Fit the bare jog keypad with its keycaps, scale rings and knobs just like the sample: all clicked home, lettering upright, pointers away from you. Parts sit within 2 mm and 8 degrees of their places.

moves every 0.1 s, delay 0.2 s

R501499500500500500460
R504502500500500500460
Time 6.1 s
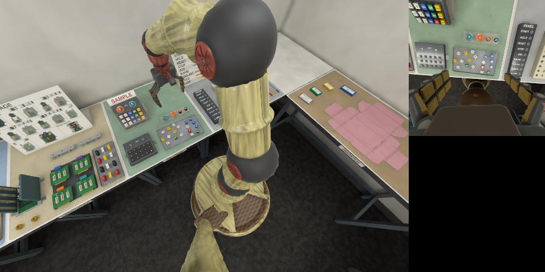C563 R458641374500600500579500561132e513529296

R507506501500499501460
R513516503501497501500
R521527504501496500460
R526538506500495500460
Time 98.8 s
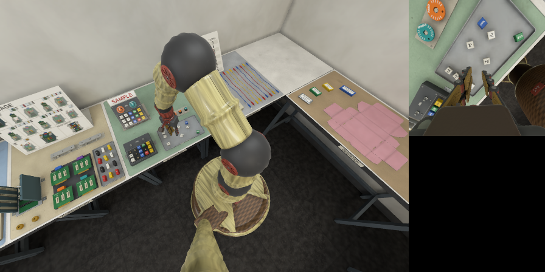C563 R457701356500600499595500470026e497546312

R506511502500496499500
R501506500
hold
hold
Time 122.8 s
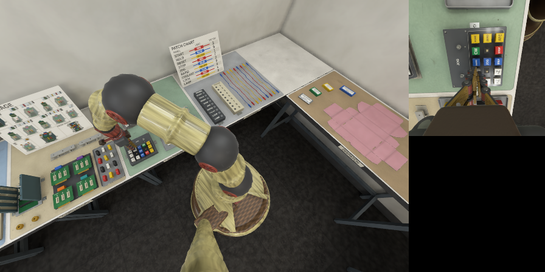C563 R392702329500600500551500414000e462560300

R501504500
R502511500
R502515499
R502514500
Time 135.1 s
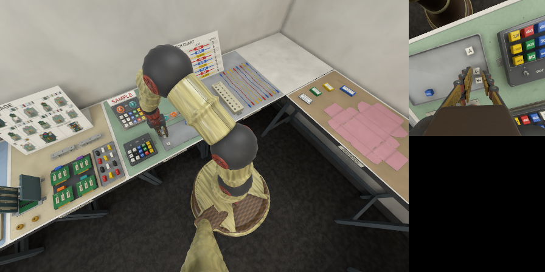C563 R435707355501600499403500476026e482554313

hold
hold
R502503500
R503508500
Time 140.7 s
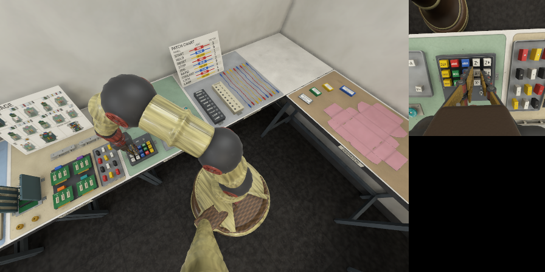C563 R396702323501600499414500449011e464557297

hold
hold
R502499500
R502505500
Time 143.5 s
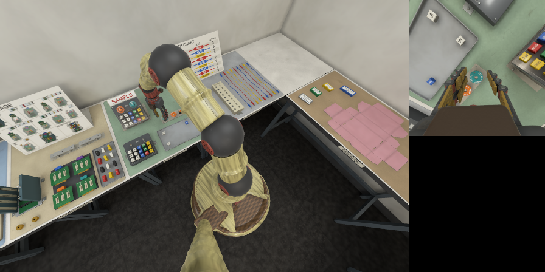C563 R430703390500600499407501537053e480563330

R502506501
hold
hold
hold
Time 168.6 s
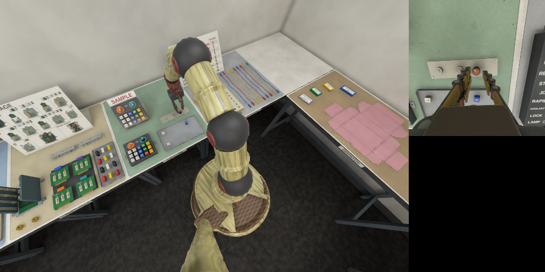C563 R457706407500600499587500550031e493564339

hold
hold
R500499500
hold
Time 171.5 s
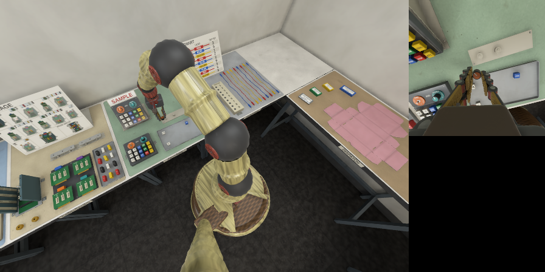C563 R426696378501600500597499522022e481556321

R460498460500510501500
R460498460500510501500
R460499460499510501500
R460499461499510501500
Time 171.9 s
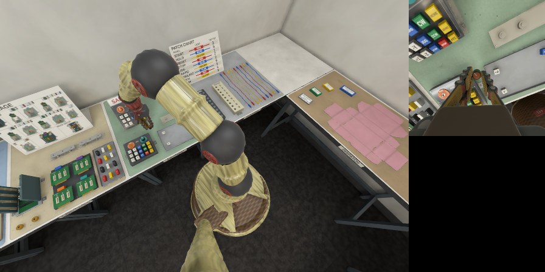C563 R408695361501600500600499507022e472557313

R460500461499511501500
R463501463499510501500
R467502466500509501500
R476504475500506501500
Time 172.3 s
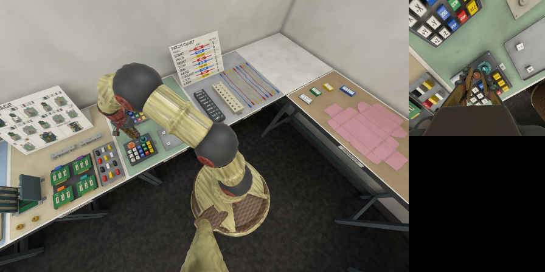C563 R391696344501600500600499491022e463561306

R488508487500503501500
R497507496499502501500
R501503500
hold
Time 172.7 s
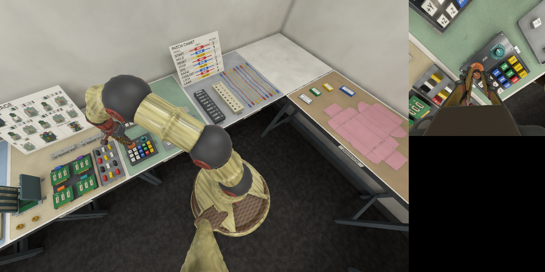C563 R384700337501600500599499485022e459564304

hold
hold
R501501500
R502505501
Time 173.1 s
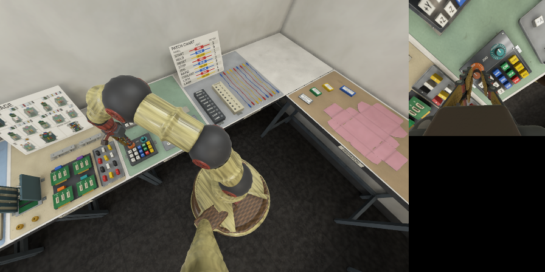C563 R384700337501600499599499485022e458564304

R502507501
R502506501500500500510
R502503500500500500506
hold
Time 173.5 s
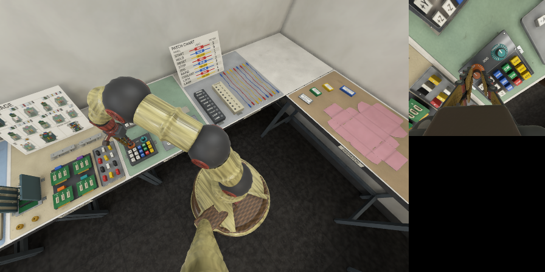C563 R384703338501600499599499485022e457566304

hold
R501496500
R501492499
R501488499500500500469
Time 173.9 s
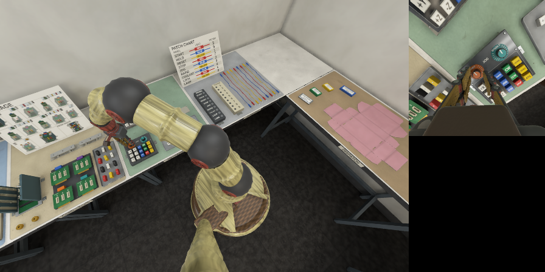C563 R384703338501600499599499485031e457566305

R501490499
hold
Re494500502
R501498500
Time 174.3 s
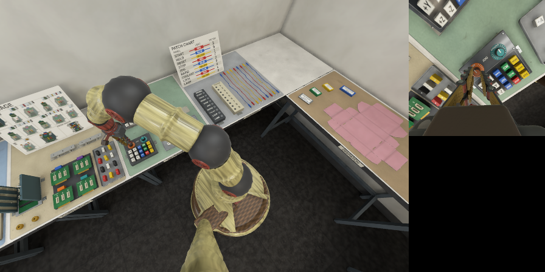C563 R384700337501600499599499485010e458565304

hold
R502499500
R502504500
R501511500
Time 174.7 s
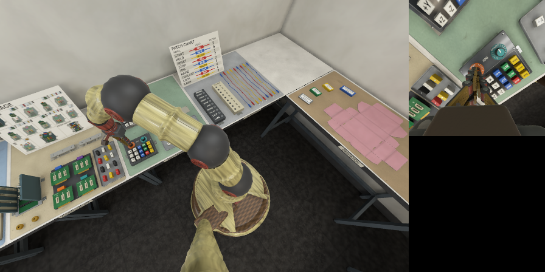C563 R384701337501600499599499485000e458564304

R501515500
R501514499
R502516499
R502516499500500500500
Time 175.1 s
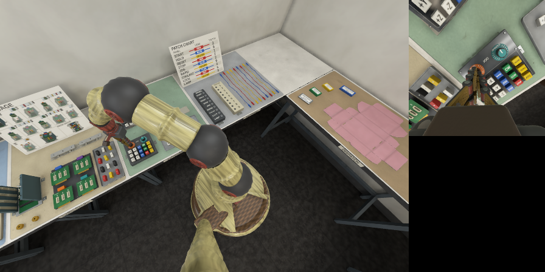C563 R382703338500600500599499485000e455567306

hold
hold
R502501499
R502487499500498500540
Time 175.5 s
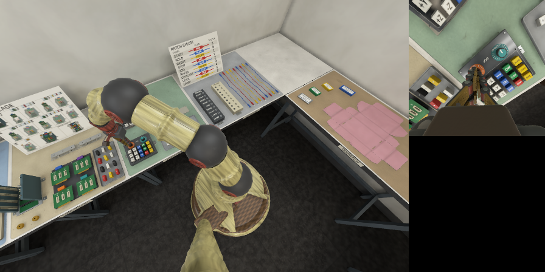C563 R381703339500600500599500485000e453567306

R506473496500494500540
R513463491500490501540
R521462483500486501540
R526467477500484500540
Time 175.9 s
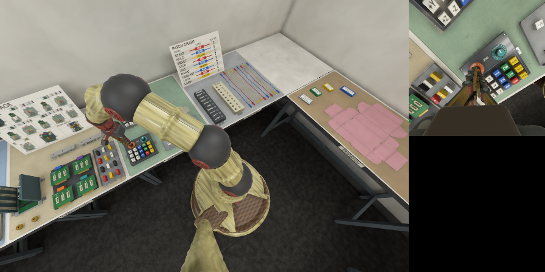C563 R386695336500600500600500493000e462559302

R528474474500483499540
R529480472500483499540
R531483471499483499540
R533485470499484499540
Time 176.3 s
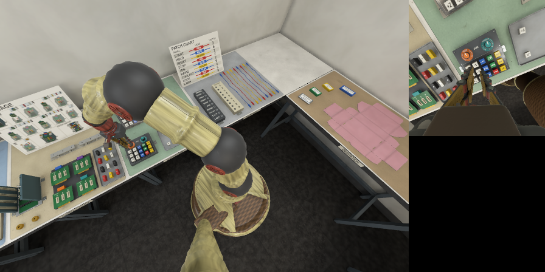C563 R396683325500600500598500518025e473548294

R531487472499485500540
R526490476500487500540
R519494483500491499540
R511497490499495499540
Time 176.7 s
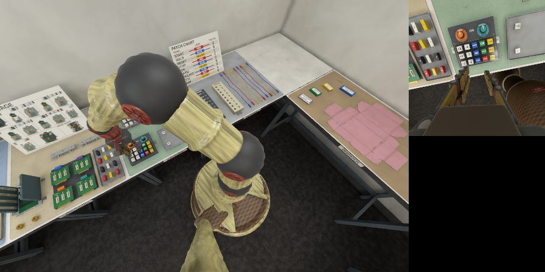C563 R409678314499600500592501539044e484540287

R505498496499498499540
R502498499500499499540
R502498500500500500532
hold
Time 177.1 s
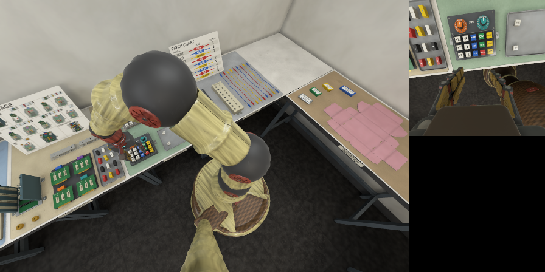C563 R411678311501600500590499544077e486539286

hold
hold
hold
hold
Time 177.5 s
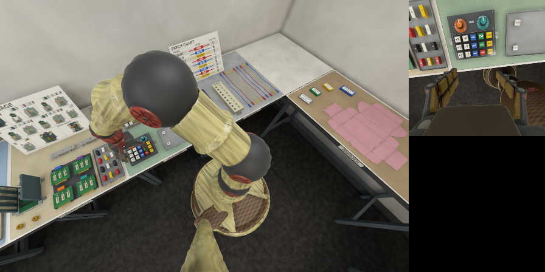C563 R412678311500600500590500544100e486539286

hold
hold
hold
hold
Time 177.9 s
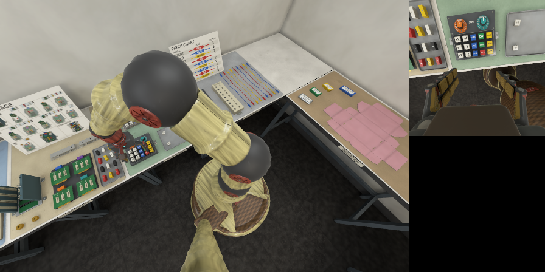C563 R412678311500600500590500544100e487539286

hold
hold
hold
hold
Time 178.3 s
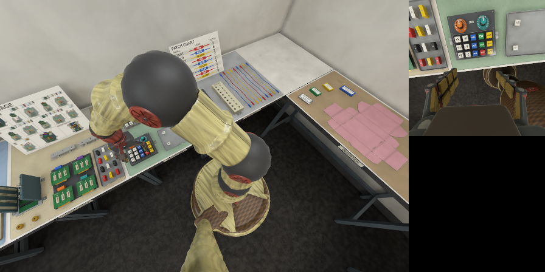C563 R412678311500600500590500544100e486539286

done
